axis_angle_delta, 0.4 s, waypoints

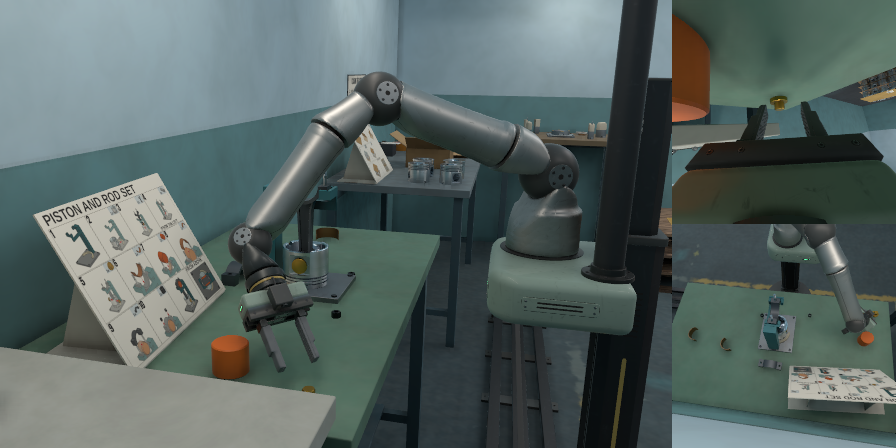R 423 454 825, -55 51 -66, -72 -70 6, 47. Camera 128 1315 1269, 25 -94 -24, -96 -26 1

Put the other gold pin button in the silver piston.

position: -0.7 2.2 -0.3; rotation: 0.98 0.18 0.10 6.5
